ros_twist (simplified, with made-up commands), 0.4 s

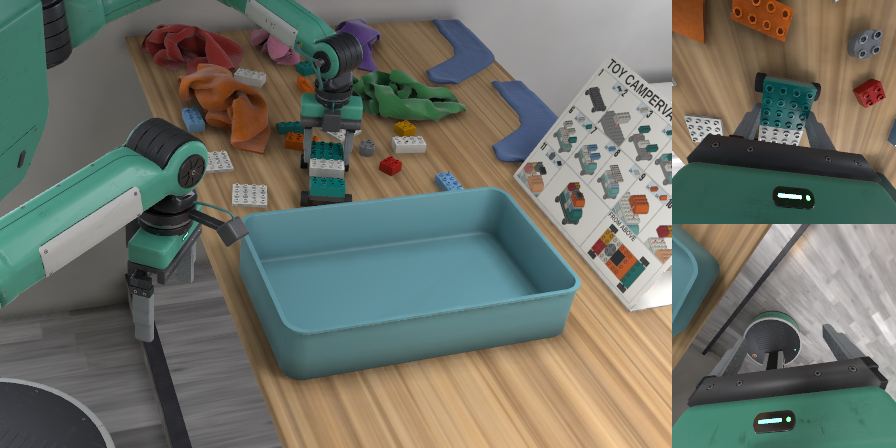R 504 -206 226, 0 0 -100, 0 -100 0, 110. L 523 494 49, 1 0 -100, 95 30 1, 62. Base. Camera 891 -1080 1025, -17 80 -57, 96 27 10

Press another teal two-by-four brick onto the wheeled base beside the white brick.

right_twist: {linear: {x: 0.001, y: 0.000, z: 0.000}, angular: {x: 0.00, y: 0.00, z: 0.00}}
right_gripper: {position: 0.110}
left_twist: {linear: {x: 0.001, y: 0.000, z: 0.014}, angular: {x: 0.00, y: 0.00, z: 0.00}}
left_gripper: {position: 0.053}
cmd_vel: {linear: {x: 0.000, y: 0.000}, angular: {z: 0.000}}
